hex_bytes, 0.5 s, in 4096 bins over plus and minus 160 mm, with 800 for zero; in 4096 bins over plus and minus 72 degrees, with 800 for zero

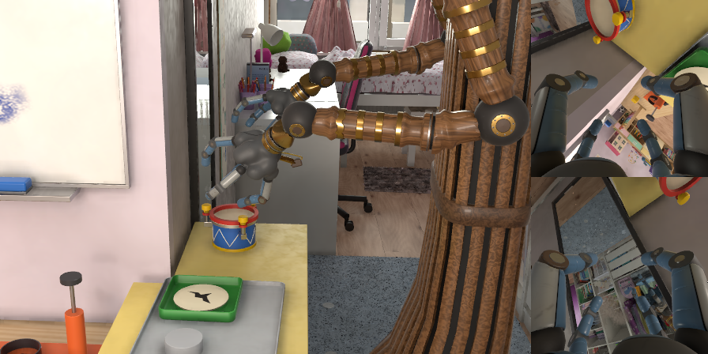R -42 567 2078, -74 66 12, -67 -72 -19, 110, tips 0 -65 179, 65 0 179, 0 64 179, -64 0 179. L -95 565 1623, -61 66 44, 65 73 -18, 109, tips 0 64 179, 65 0 179, 0 -64 179, -65 0 178. Camera 829, 0 32 95, 100 0 0

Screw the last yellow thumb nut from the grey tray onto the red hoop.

done
